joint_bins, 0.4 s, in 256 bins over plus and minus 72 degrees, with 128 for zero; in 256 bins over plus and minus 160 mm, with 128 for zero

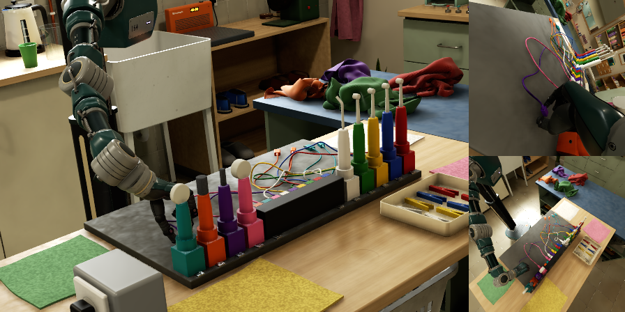R joints 44 51 -17 20 93 -82 -129, 514 -565 36, 29 -6 -95, 33 94 4, 13, tips 18 27 125, 15 66 126, 7 44 74, -10 40 66, -21 40 59. Torso joints 783. Base. Camera 1259 -1778 710, -42 84 -34, 91 42 -8

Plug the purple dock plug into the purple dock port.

131 127 127 124 126 126 127 32 127 128 128 128 128 128 128 128 128 128 128 128 128 128 128 128 128 128 128
